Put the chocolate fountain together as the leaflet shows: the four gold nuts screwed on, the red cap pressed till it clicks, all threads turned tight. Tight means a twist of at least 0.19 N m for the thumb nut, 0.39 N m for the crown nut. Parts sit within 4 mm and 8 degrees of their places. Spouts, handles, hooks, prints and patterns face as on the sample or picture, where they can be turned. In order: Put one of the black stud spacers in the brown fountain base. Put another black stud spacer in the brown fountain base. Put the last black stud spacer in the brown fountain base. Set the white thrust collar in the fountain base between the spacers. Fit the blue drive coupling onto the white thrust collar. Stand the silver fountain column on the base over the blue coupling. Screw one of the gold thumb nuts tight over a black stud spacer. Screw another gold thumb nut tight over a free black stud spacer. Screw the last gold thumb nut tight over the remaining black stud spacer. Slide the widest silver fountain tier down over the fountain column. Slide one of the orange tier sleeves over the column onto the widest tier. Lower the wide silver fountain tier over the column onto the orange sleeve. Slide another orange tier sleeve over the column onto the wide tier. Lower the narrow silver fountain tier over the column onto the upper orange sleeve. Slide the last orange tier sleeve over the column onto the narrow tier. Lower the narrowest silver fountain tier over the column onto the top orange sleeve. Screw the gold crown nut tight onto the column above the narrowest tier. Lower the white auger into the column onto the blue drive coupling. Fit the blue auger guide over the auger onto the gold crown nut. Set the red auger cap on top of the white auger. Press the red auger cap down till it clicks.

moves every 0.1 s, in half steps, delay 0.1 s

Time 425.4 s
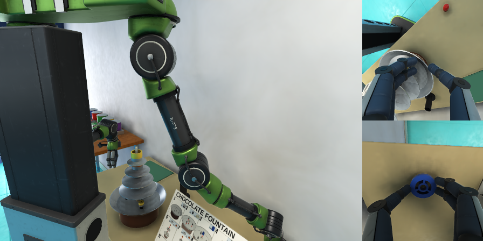C516 R591691405500600500435500424045t500469645i512531647m488531647e509585394 L403642504503597475500525597021t500520645i512481646m488482646e370590421

R496472501500494500500
R485448507499486501500
R470428513499480501500
R448408525497474506500
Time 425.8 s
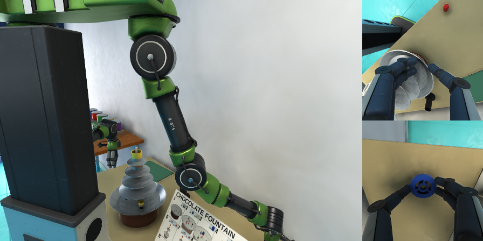C516 R591688405500600500437500422045t500469645i512531647m488531647e507586395 L403642504503597475500525597021t500519645i512481646m488482646e370590421

R428394536496468507500
R407386549494464509500
R389384559494462509500
R378388565494462509500
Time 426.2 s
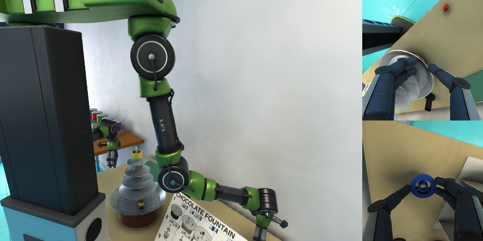C516 R580671412497600497452496412045t500469645i512531647m488531647e493589396 L403642504503597475500525597021t500520645i512481646m488482646e370590421

R372392568494462509500
R369396568494462509500
R366398568494462509500
R365400569494462509500
